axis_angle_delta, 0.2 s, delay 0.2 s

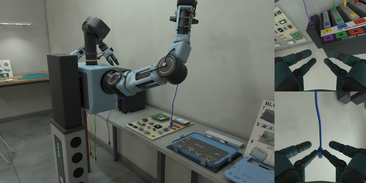R 447 -285 1417, 74 63 -23, -62 77 15, 36, tips 19 -26 111, 19 26 111, -19 12 130, -19 -12 130. L 413 335 1136, 50 -18 -85, 34 94 0, 37, tips 19 26 111, 19 -26 111, -19 -19 131, -19 18 131. Base. Camera -467 -1038 1324, 60 76 -24, 78 -62 -1

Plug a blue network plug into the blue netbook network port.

right position: -12.8 -0.2 1.5; rotation: -0.97 -0.12 0.20 7.8; gripper: 3.6; thumb: 0.0 0.0 0.0; index: 0.0 0.0 0.0; middle: 0.0 -2.0 -1.0; ring: 0.0 2.0 -1.0
left position: 0.0 0.0 0.0; rotation: -0.97 -0.25 0.01 0.1; gripper: 3.7; thumb: 0.0 0.0 0.0; index: 0.0 0.0 0.0; middle: 0.0 0.0 0.0; ring: 0.0 0.0 0.0
